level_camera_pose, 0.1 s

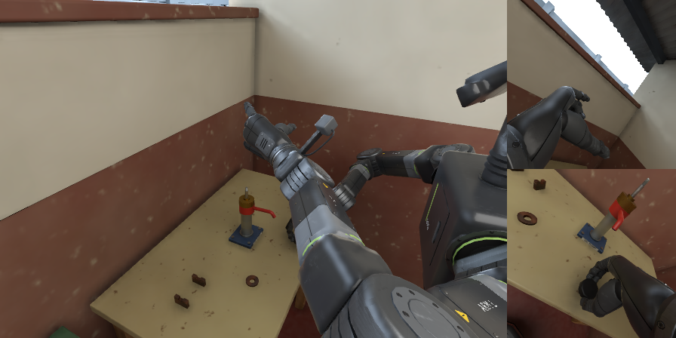R 174 690 743, 0 100 0, -89 0 45, 36, tips 15 20 124, 23 71 126, 6 70 125, -10 43 55, -22 41 51. L 39 207 619, 17 2 99, 91 38 -16, 70, tips 15 11 123, 15 -104 124, 6 -43 75, -10 -40 67, -22 -39 61. Base. Camera 724, 1 49 87, 100 -2 0
R543673436500600500411500545036t500500500i500500500m500500500r500500500l500500500 L510552405517502599591538484070t500500500i500500500m500500500r500500500l500500500 B500500500

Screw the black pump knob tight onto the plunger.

R543667436500600500410500543021t502522495i499489498m500489497 L508559406517502599592535483053t500488501i500512501r500500499l500500499
